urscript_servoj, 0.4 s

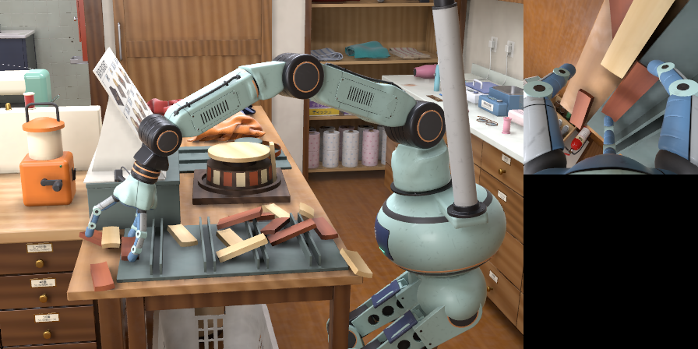R joints -26 51 52 -15 46 -155, 675 302 39, 39 6 -92, -91 -13 -39, 117, tips 0 -64 149, 60 30 148, -61 31 148. Torso joints 180. Base. Camera 413 1728 633, -3 -95 -30, -100 3 0
servoj([-0.4495, 0.8979, 0.9019, -0.2667, 0.7960, -2.7045])
rq_move(45)
set_thumb([0.000, -0.064, 0.149])
set_index([0.060, 0.030, 0.148])
set_middle([-0.061, 0.031, 0.148])
set_torso([0.180])
set_base([0.000, 0.000, 0.0000])

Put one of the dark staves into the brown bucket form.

servoj([-0.4504, 0.8888, 0.8983, -0.2642, 0.8086, -2.7079])
rq_move(72)
set_index([0.047, 0.027, 0.149])
set_middle([-0.048, 0.028, 0.149])
set_base([0.000, 0.000, -0.0001])
